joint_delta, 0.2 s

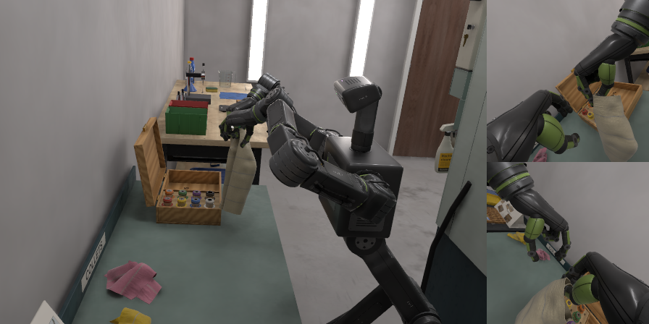R joints 108 59 -63 120 -85 75 -137, 408 -137 359, 14 27 -95, 86 45 25, 0, tips 14 38 125, 25 48 125, 6 50 125, -10 43 56, -22 42 51. L joints 119 26 -76 111 -99 72 -110, 414 -57 366, 15 -28 -95, -86 43 -27, 41, tips 15 -19 125, 24 -75 125, 6 -75 125, -10 -40 66, -22 -39 59. Torso joints 398. Base. Camera 484 1286 792, -7 -93 -35, -100 5 7

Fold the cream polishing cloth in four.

Rt505534483i493484491m499484490r500500499l500500500 L499511505504508501500501t500500500i500500500m500500500r500500500l500500499 B500500500
